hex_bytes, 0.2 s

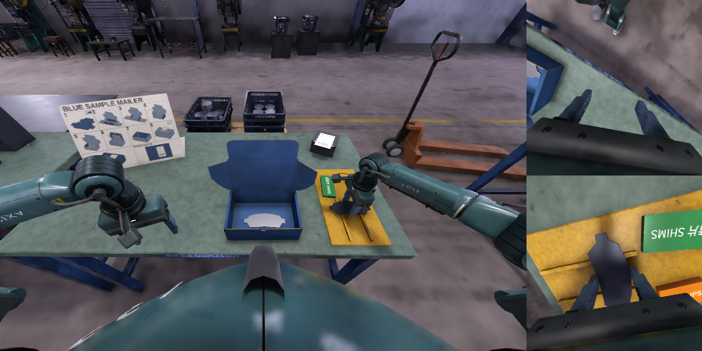R 322 553 376, 0 100 -1, -1 1 100, 55. L -273 423 203, 0 100 1, -94 0 -34, 77. Base. Head 0 46. Camera 585, 0 72 70, 100 0 0

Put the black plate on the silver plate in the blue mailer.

80C7F266680080080097C8008008008008008004BE800800800800800
